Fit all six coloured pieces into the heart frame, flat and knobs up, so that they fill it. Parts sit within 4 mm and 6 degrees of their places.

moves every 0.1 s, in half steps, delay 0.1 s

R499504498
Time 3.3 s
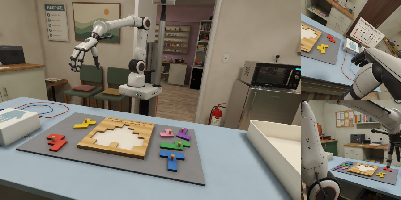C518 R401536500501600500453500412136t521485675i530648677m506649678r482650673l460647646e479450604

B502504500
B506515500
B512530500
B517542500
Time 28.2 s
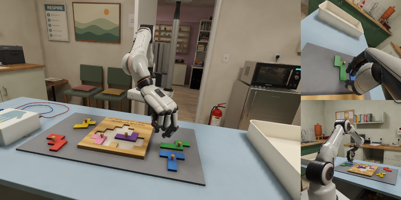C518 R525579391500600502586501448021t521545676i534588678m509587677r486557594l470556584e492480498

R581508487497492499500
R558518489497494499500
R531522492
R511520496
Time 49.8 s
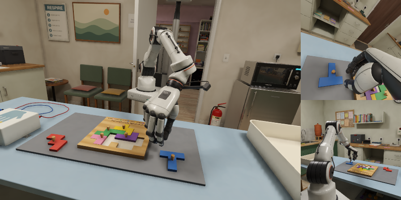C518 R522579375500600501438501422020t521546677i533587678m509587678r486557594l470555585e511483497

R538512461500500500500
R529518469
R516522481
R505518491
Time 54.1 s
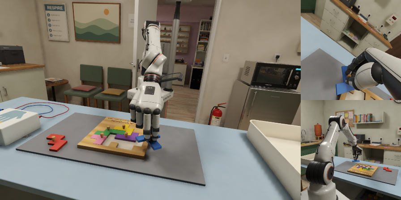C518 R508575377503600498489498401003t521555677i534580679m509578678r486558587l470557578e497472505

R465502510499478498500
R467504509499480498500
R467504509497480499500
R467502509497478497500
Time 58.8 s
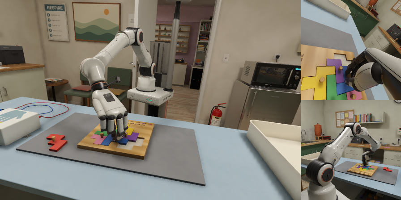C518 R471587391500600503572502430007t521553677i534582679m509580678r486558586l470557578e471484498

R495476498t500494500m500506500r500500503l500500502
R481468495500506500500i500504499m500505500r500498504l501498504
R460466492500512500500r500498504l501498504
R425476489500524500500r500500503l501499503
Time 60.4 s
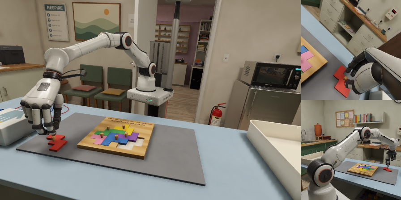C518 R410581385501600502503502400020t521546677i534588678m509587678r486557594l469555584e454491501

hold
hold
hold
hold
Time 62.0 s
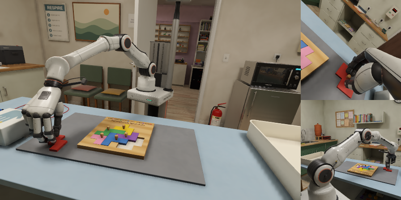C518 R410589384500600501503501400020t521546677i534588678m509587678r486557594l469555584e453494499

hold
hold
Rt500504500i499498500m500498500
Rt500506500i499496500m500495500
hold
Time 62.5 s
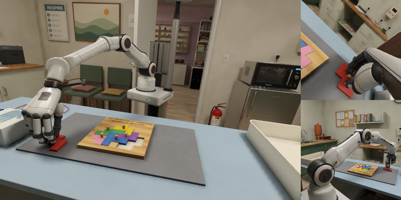C518 R410590384500600501503501400017t521548677i534587678m509586678r486557594l469555584e453494499

Rt500506500i500496500m500495500
Rt500505500i500496500m500495500
Rt500501499i500496500m500495500
Ri500498500m500495500
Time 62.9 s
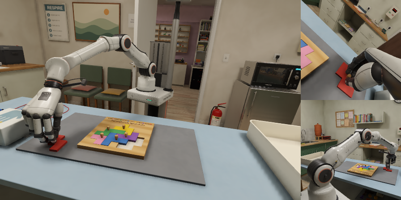C518 R410590384500600501503501400007t521553677i533583678m509580678r486557594l469555584e453494499

Ri500501500m500495500
Rt501505499i500499499m500500499r500500499
Rt501506499i500498499m500500499r500501496l501501497
R499502498m500501499r500500496
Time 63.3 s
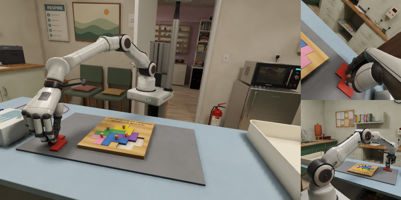C518 R410590384500600501503501400004t521553676i534582678m509576678r486557593l469555584e453494499

R499492498r500500496l501501496
R499478496r500501496l500501497
R500464496
R506456498500502500500
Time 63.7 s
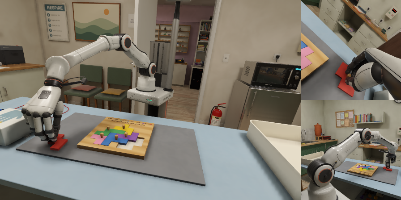C518 R410586384500600501503501400004t521555676i534582678m509577677r486558588l470557579e453492500

R528458500499516498500
R546466501499530498500
R555482502500534500500
R550492501500532500500
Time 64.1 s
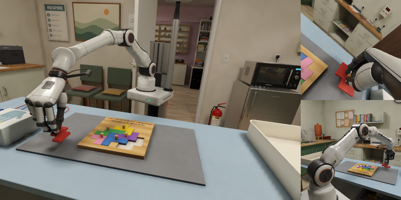C518 R416578384501600500491500400004t521555676i534582678m509577677r486558587l469557579e459484503

R548500500499528498500
R541502501499524498500
R539504500500524500500
R539502500500524500500
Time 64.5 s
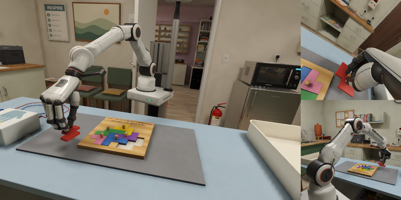C518 R426577385502600498470499405004t521555676i534582678m509577677r486558587l469557579e467477506

R539502500500524500500
R539504501502524499500
R539504500502524499500
R539504501501526497500
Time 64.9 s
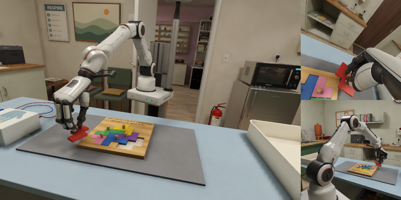C518 R435576385502600497453498412004t521555676i534582678m509577677r486558587l469557579e473473507

R544504502501528497500
R550504501501530497500
R561504501501538497500
R572504501501546497500
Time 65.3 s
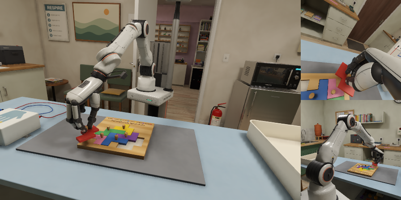C518 R445576386504600496435499424003t521555676i534582678m509577677r486558587l469557579e480471507

R587506502501554497500
R598506503500560496500
R603504504502564495500
R604504506503566492500
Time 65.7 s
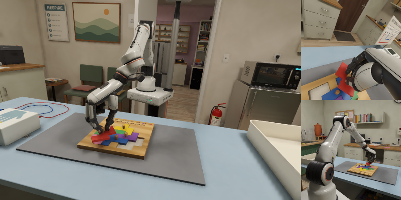C518 R463576387504600493411501455003t521555676i534582678m509577677r486558587l469557579e490473504

R599510505503560492500
R586514504503552492500
R561526501504534494500
R535536501505514496500
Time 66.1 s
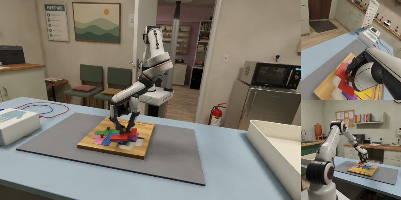C518 R484577388505599490400505498003t521555676i534582678m509577677r486558587l469557579e501481497

R513536501503504497500
R502524499
R499514498
hold
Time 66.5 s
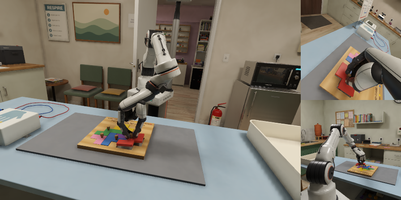C518 R489583389506599490400506506003t521555676i534582678m509577677r486558587l469557579e503486493

hold
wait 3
R496502500
hold
hold
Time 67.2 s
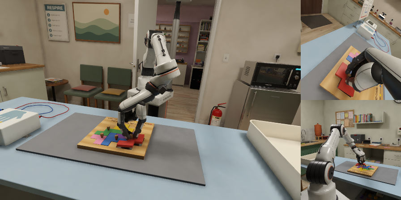C518 R489583389506599491400506505003t521555676i534582678m509577677r486558587l469557579e503486493

hold
R500508500499506498500
R500512500499512498500
R497514499
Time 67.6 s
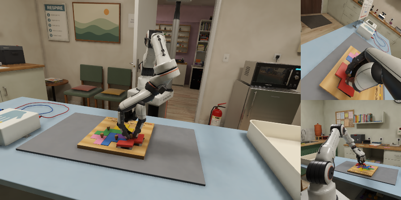C518 R489583389506599490400507507003t521555676i534582678m509577677r486558587l469557579e503486493

R497510497499502498500
R497508499
R497508499
R496508501
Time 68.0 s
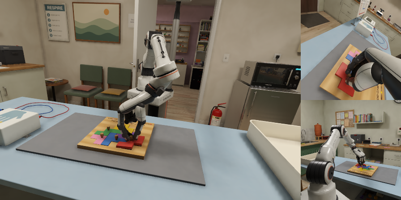C518 R489585389507599490401508511003t521555676i534582678m509577677r486558587l469557579e503487492

R494508502
R495508504
R494510502
R497510499503500503500
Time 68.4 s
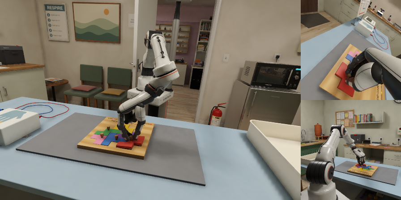C518 R488586389507599489401508510003t521555676i534582678m509577677r486558587l469557579e503487493

R500506496506500504500
R502506495507500506500
R500506496509500505500
R502506495509500505500
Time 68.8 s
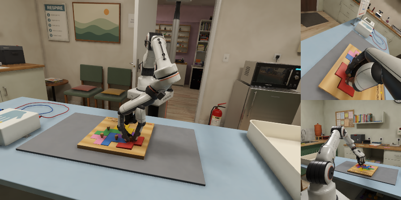C518 R488587389503600494401504511003t521555676i534582678m509577677r486558587l469557579e504491490

R500508494506500504500
R500508496503500503500
R499506496503500503500
R499508496
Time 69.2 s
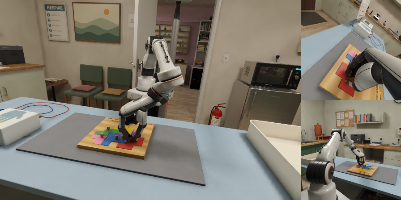C518 R489588389501600497401501511003t521555676i534582678m509577677r486558587l469557579e505494488

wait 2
R497506499t501502500i499499500
R497504499t501500500i500500501
Rt500499500i500501500m500501500
R497504497t500498500i500502500m500502500
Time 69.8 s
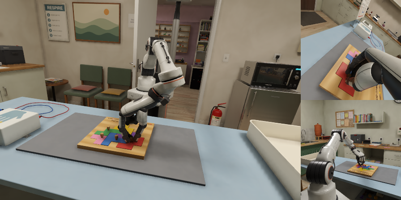C518 R489588389500600498401500511004t521554676i534582679m509577677r486558587l469557579e505496488

R497502497t500497500i500503499m500503500
R497498499t500497500i500504500m500504500
R497488499t500493500i500506500m500509500r500499503l500499502
R497476499i500503500r500500503l500500502
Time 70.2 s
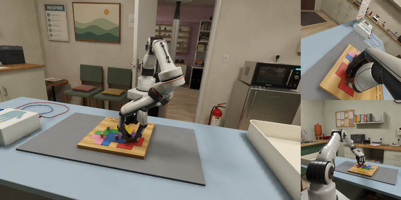C518 R489587389500600498401500511011t521552676i534586678m509581677r486558587l469557579e505496488

R497464499i499500500m500505501r500500503l500500502
R498456505i500498500r500500503l501500502
R494448524i500499500l500500502
R489448543r500500503l500500502
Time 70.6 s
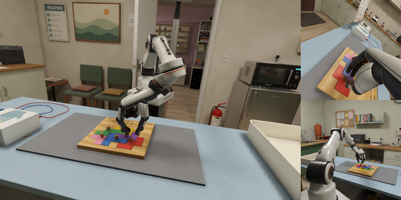C518 R488577391500600498401500511019t521546676i534587678m509587678r486558592l470556582e505489491

R485460560502500499500r500499502l500500502
R483474571
R483484580l501499501
R482492585504502500500l501499501
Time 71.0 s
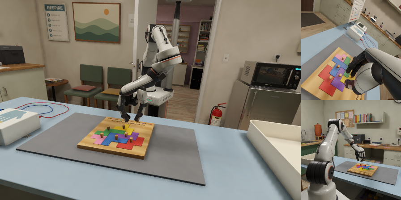C518 R486570404500600498401500510020t521546676i534587678m509587678r486557594l469556584e503477500

R483498587
R483502587
R480502590
R481502592504500500500
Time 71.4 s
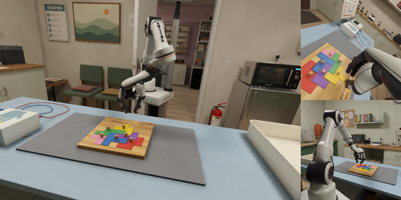C518 R482569423500600499401500511020t521546676i534587678m509587678r486557594l470555585e501465515

R482502583
R485504569
R488504550
R493502535
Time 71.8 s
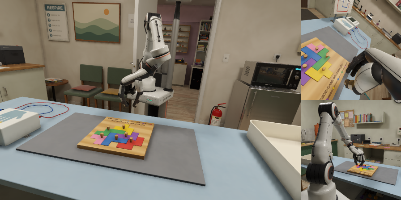C518 R479569441500600500401500511020t521546676i534587678m509587678r486557594l470555585e498456531

R496502517
hold
hold
hold
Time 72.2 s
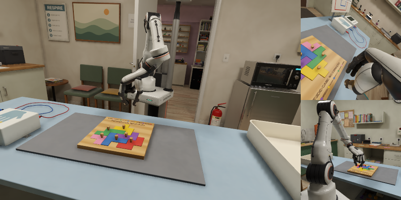C518 R479569444500600500401500511020t521546676i534587678m509587678r486557594l470555585e498455533

hold
hold
hold
hold
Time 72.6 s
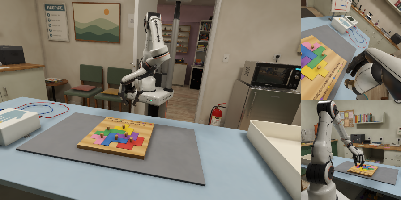C518 R479569444500600501401500511020t521546676i534587678m509587678r486557594l470555585e498455532

hold
hold
hold
hold
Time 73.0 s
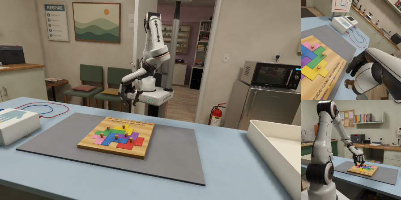C518 R479569444500600501401500511020t521546676i534587678m509587678r486557594l470555585e498455532

done
